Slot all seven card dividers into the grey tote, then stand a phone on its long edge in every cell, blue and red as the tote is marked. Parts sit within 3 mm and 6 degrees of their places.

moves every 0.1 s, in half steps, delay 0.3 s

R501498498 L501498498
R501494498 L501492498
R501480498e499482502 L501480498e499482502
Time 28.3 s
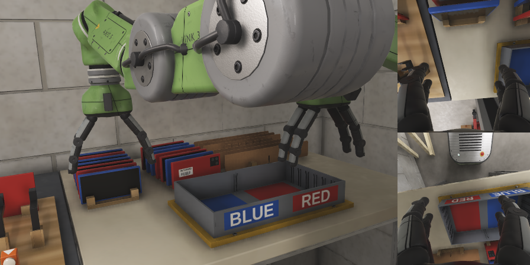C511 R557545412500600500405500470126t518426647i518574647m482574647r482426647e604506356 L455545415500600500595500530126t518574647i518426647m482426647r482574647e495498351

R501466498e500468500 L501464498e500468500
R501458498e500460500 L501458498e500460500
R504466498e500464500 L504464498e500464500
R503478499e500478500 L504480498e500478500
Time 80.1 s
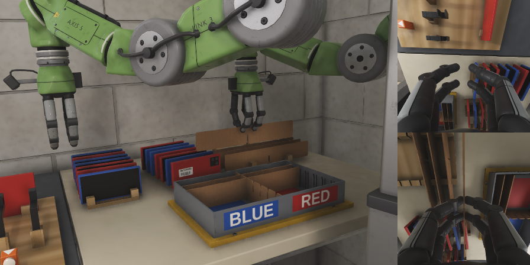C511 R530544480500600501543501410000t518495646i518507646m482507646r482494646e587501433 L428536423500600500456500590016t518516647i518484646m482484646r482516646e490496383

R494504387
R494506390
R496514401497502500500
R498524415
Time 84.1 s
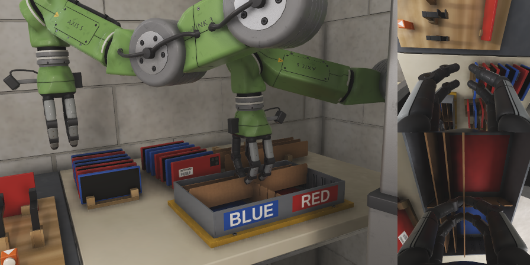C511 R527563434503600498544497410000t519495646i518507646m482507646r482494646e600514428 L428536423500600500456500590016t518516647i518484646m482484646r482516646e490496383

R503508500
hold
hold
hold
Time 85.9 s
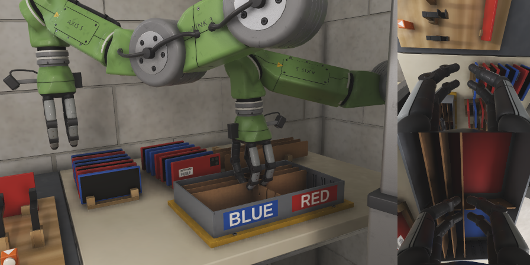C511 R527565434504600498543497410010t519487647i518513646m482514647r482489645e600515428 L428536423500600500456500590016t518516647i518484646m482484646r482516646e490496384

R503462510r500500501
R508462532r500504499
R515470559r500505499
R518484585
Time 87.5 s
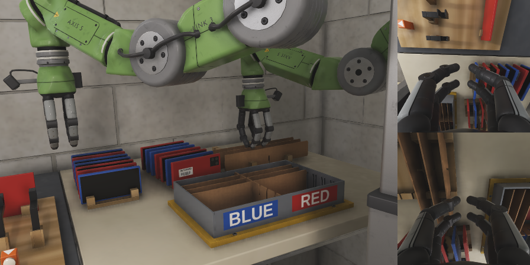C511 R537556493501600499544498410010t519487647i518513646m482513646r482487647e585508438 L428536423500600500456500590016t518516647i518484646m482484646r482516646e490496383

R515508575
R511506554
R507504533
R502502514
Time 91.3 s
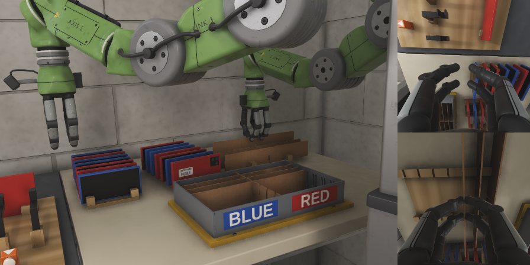C511 R541557519500600500545500411000t519495646i518507646m482507645r482495646e579507453 L428536423500600500456500590016t518516647i518484646m482484646r482516646e490496383

R486480393
R487496386
R487502386
R489500387
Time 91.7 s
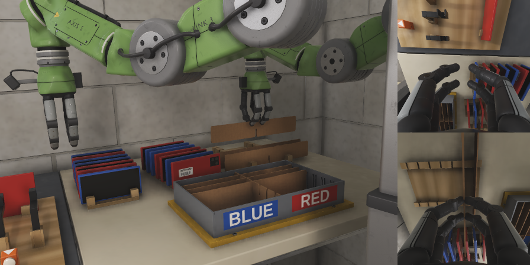C511 R539544507499600501545501411000t519495646i518507646m482507645r482495646e581502446 L428536423500600500456500590016t518516647i518484646m482484646r482516646e490496383

R489502387
R487502386498502499500
R487502386
R488500385
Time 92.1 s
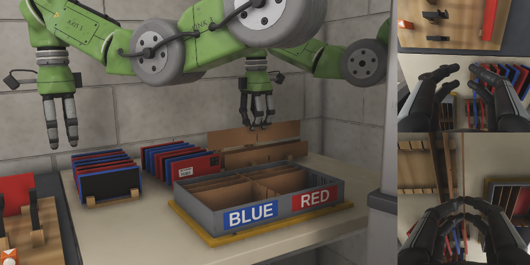C511 R536544480500600501545501411000t519495646i518507646m482507645r482495646e591504430 L428536423500600500456500590016t518516647i518484646m482484646r482516646e490496383

R490500386
R488502385
R487504386
R488510395
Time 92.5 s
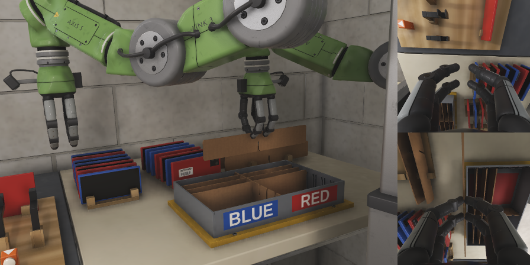C511 R534544457500600502544501410000t519495646i518507646m482507645r482495646e600506425 L428536423500600500456500590016t518516647i518484646m482484646r482516646e490496384

R489520406
R493526424e504520511
R496526446e504514508
R499520469497502500500e505506504
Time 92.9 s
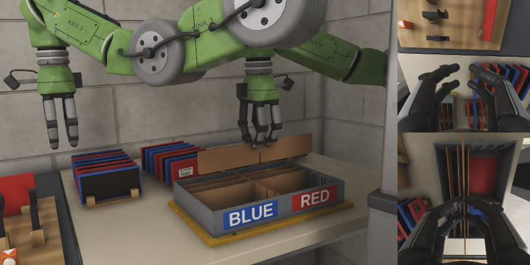C511 R531546436500600502544501410000t519495646i518507646m482507645r482495646e603509427 L428536423500600500456500590016t518516647i518484646m482484646r482516646e490496384

R501510486e504502501
R502502497497500500500
R503500500
hold
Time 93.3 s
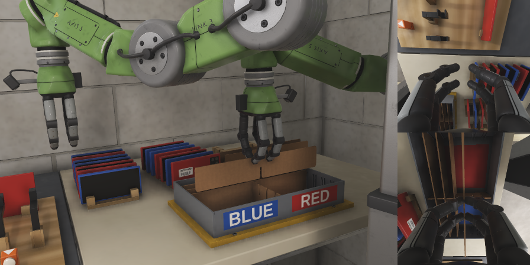C511 R530550428500600501543500410000t519495646i518507646m482507645r482495646e604510428 L428536423500600500456500590016t518516647i518484646m482484646r482516646e490496384

hold
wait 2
R501502498
R499506502
R498508503
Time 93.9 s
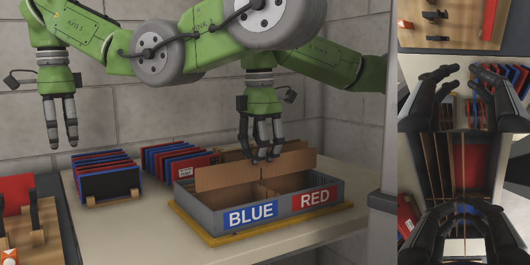C511 R530550428500600500543500410000t519495646i518507646m482507645r482495646e604510428 L428536423500600500456500590016t518516647i518484646m482484646r482516646e490496384

R499510502
R501510498
R503510500
R501510498
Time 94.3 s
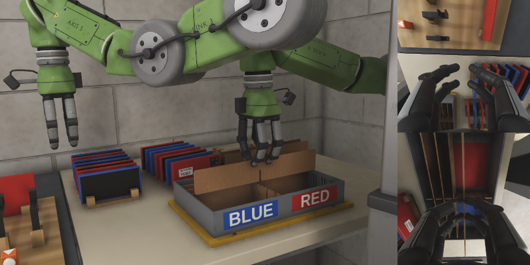C511 R529552429501600500543499410000t519495646i518507646m482507645r482495646e603511428 L428536423500600500456500590016t518516647i518484646m482484646r482516646e490496384

R501512498
R503512500
R501512498
R501512498
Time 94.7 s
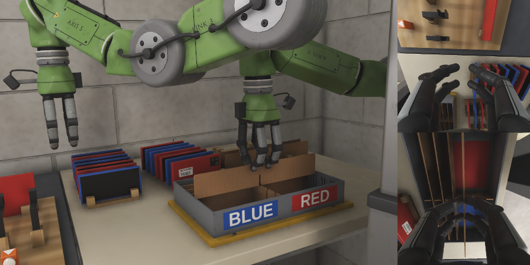C511 R530555429500600500543500410000t519495646i518507646m482507645r482495645e603512428 L429536423500600500456500590016t518516647i518484646m482484646r482516646e490496384

R500510500
R503510500
R504512498
R503512500
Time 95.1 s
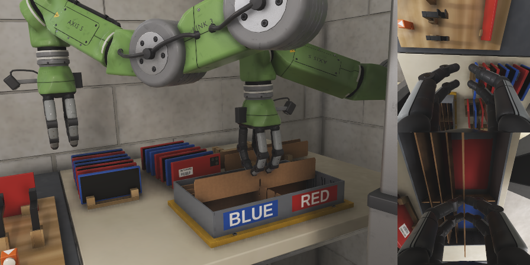C511 R530557429500600500543500410000t519495646i518507646m482507645r482494646e604513428 L428536423500600500456500590016t518516647i518484646m482484646r482516646e490496384

R503512500499500502500
R501510498
R501510498500500500500
R501510498
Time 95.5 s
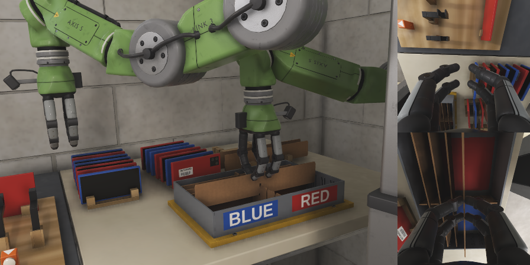C511 R530560429500600499543499410000t519495646i518507646m482507645r482494646e604515428 L428536423500600500456500590016t518516647i518484646m482484646r482516646e490496384

R501510498
R503510500
R503512500501500498500
R501512498
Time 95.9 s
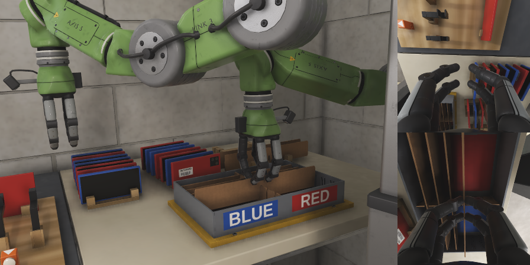C511 R530562429500600499543499410000t519495646i518507646m482507645r482494646e605516428 L428536423500600500456500590016t518516647i518484646m482484646r482516646e490496384

R501512498
R501510498500502500500
hold
hold
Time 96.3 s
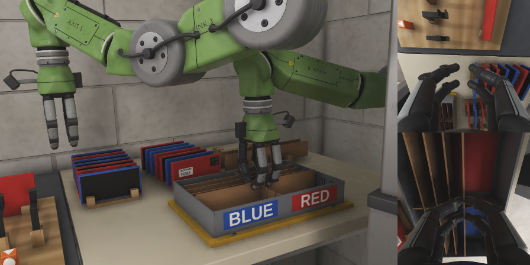C511 R530564429501600500543499410000t519495646i518507646m482507645r482494646e604516428 L428536423500600500456500590016t518516647i518484646m482484646r482516646e490496384

R503500500
hold
Rt500516491i500477487m500478488r500523487
Rt500505498i500492497m500492497r500508497
Rt500499500i500501500m500501500r500499500
Rt500499500i500501500r500499500
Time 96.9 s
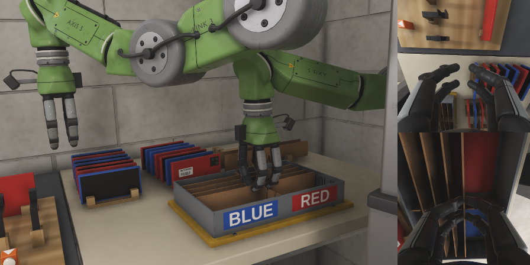C511 R530565429501600500543499410000t519495646i518507646m482507645r482495645e604517428 L428536423500600500456500590016t518516647i518484646m482484646r482516646e490496384

Rt500499499i500501499m500501499r500499499
Rt500498499i500502499m500501499r500498499
Rt500497500i500503500m500503500r500497500
Rr500497500
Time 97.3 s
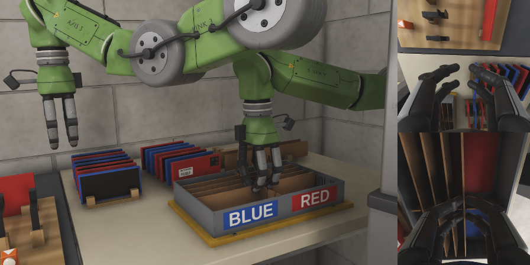C511 R530565429501600500543499410001t519492646i518509646m482509646r482492646e604517428 L428536423500600500456500590016t518516647i518484646m482484646r482516646e490496384

Rt500499500i500501500m500501500
R503494500m500499500
R503486500i500499500
R500472500t500499500r500498500
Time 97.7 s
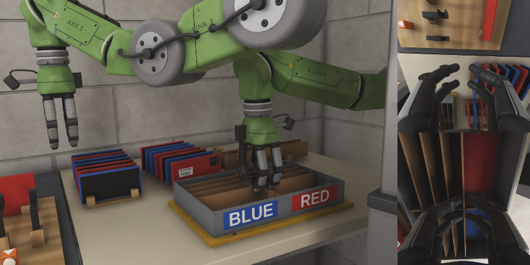C511 R530565429501600500543499410006t519490646i518512646m482512645r482491645e604517428 L428536423500600500456500590016t518516647i518484646m482484646r482516646e490496384

R500462503t500498501i500501501m500501501r500498501
R506462525
R514470551t500498501m500502501
R518482577t500499500i500501500r500499500
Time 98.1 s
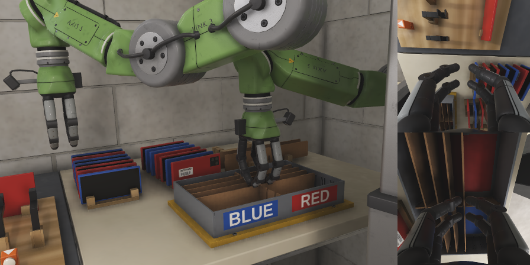C511 R529560429501600500543499409007t519489646i518512646m482511646r482488646e604515428 L428536423500600500456500590016t518516647i518484646m482484646r482516646e490496384

R521492594
R522498603
R522500603503498500500
R522500603
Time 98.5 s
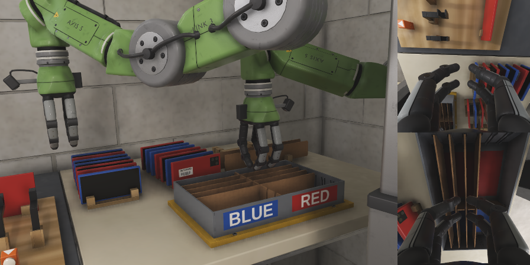C511 R532556444501600499542499409010t519487647i518513646m482513646r482487646e604512425 L428536423500600500456500590016t518516647i518484646m482484646r482516646e490496384

R522500603
R522500603
R522498603
R520498604502498501500
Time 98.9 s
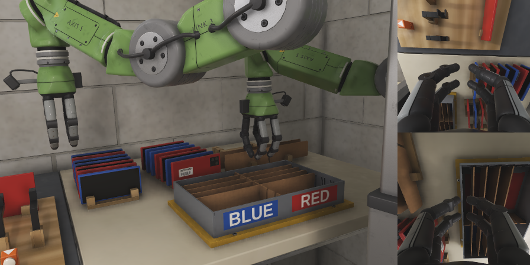C511 R536556465501600499543499410010t519487646i518513646m482513646r482487646e598511425 L428536423500600500456500590016t518516647i518484646m482484646r482516646e490496384

R520500604
R522502603
R523504601
R520506592
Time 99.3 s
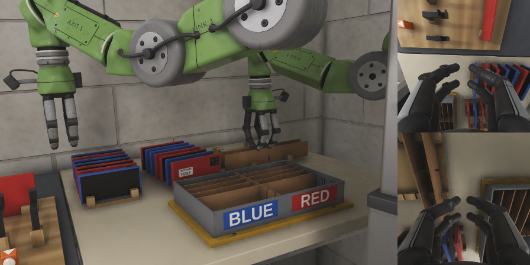C511 R540556484500600499544498410010t519487646i518513646m482513646r482487646e592510429 L428536423500600500456500590016t518516647i518484646m482484646r482516646e490496383

R517508579
R513506558
R509504540
R504502518
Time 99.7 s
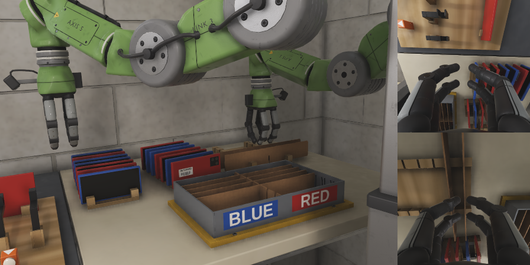C511 R544558506501600498544498410010t519487646i518513646m482513646r482487646e584509443 L428536423500600500456500590016t518516647i518484646m482484646r482516646e490496383

hold
R501498498
hold
hold
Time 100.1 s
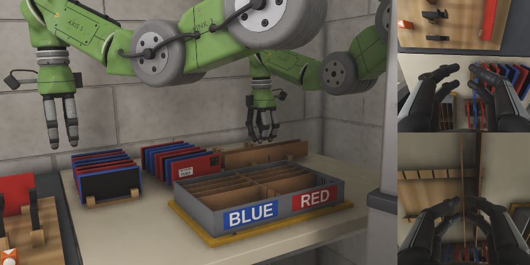C511 R545559512501600499544499410010t519487646i518513646m482513646r482487646e583509446 L429536423500600500456500590016t518516647i518484646m482484646r482516646e490496383

hold
R498510499502498501500
R498518499
R500524497
R501522498
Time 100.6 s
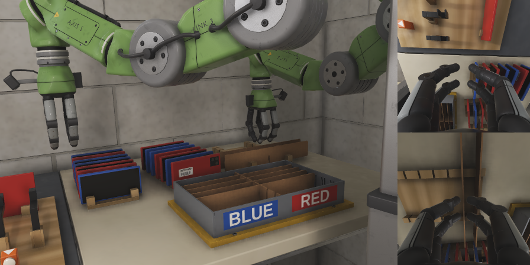C511 R545559512501600500544499410010t519487646i518513646m482513646r482487646e583509446 L428536423500600500456500590016t518516647i518484646m482484646r482516646e490496383

R501516498
R501508498
hold
hold
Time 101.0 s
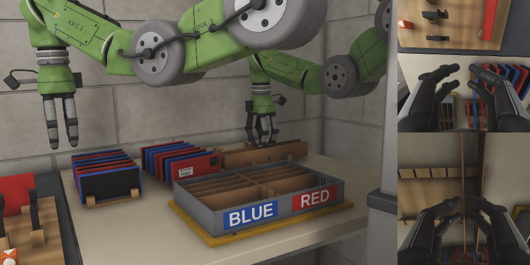C511 R545564512500600500545500411010t519487646i518513646m482513646r482487646e583511445 L428536423500600500456500590016t518516647i518484646m482484646r482516646e490496383

hold
Rt500505500i500496500m500495500r500504500
hold
Rt500505500i500496500m500495500r500504500
Rt500505500i500495500m500495500r500504500
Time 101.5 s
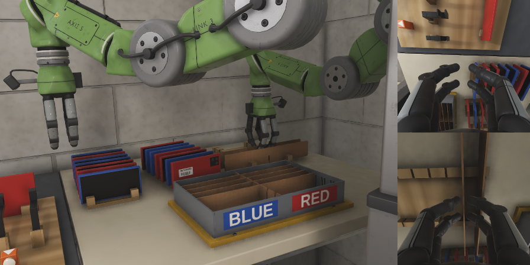C511 R545564512500600500545500411008t519488646i518512646m482512647r482487646e583512445 L428536423500600500456500590016t518516647i518484646m482484646r482516646e490496383

Rt499500500m500498500r500504500
Rt500499500i500501500m500500499r500504500
Rt500506497i500493496m500492496r500506497
Rt500515493i500481490m500480490r500517491
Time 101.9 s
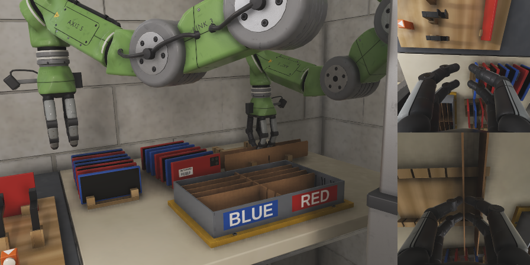C511 R545564512500600500545500411000t519492647i518509647m482508647r482491647e583512445 L428536423500600500456500590016t518516647i518484646m482484646r482516646e490496383

Rt500522488i500471483m500470482r500528483
Rt500522487i500469481m500468480r500530481
Rm500469481
Rr500529482
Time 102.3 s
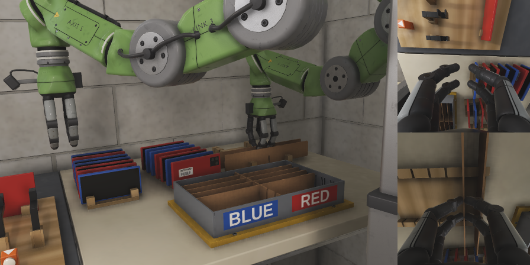C511 R545564512500600500545500411000t518494646i518507646m482507646r482493646e583512445 L428536423500600500456500590016t518516647i518484646m482484646r482516646e490496383

R501490498
R501474498
R501450498
R501424498
R499418479
R494430445
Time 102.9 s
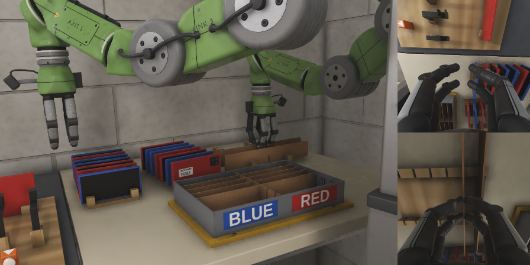C511 R545561512500600500545500411000t518494646i518507646m482506646r482494646e583510445 L428536423500600500456500590016t518516647i518484646m482484646r482516646e490496383

R491454414
R488478397
R486496391e536494437 Le499502502
R486502388e541492441 Le499504502
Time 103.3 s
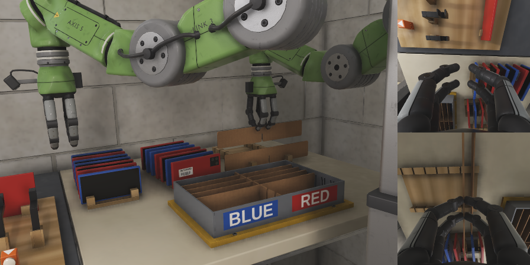C511 R544547507500600501545501411000t518494646i518507646m482506646r482494646e584505443 L428536424500600500456500590016t518516647i518484646m482484646r482516646e490496383

R486502388497502500500e545496449
R484502389e525502474 Le501492498
R486502388e546506470
R489502387
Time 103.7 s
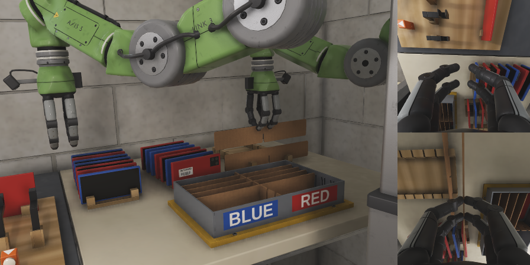C511 R541544485500600501545501411000t518494646i518507646m482506646r482494646e591504430 L428535423500600500456500590016t518516647i518484646m482484646r482516646e490496384

R489502387
R487502386
R487502386
R486504388
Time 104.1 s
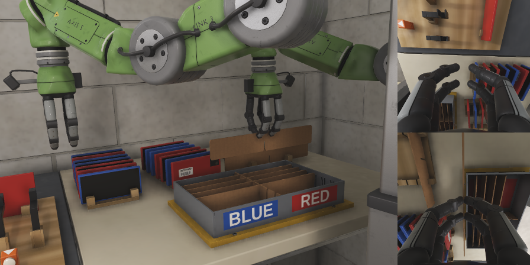C511 R538544459500600501544501410000t518494646i518507646m482506646r482494646e603505423 L428536423500600500456500590016t518516647i518484646m482484646r482516646e490495383

R487510396497502500500
R489520406
R492526425
R496526449
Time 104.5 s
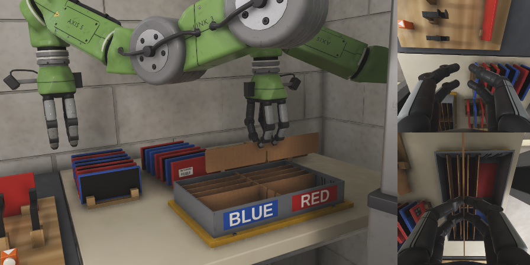C511 R535545439500600502544501410000t518494646i518507646m482506646r482494646e607507426 L428536423500600500456500590016t518516647i518484646m482484646r482516646e490495383

R499520472
R500508487
hold
hold
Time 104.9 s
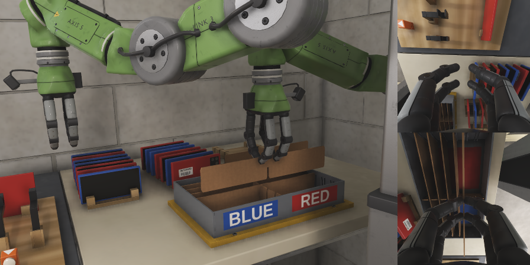C511 R533550423500600501543501410000t518494646i518507646m482506646r482494646e606512430 L428536423500600500456500590016t518516647i518484646m482484646r482516646e490495383

hold
hold
hold
hold
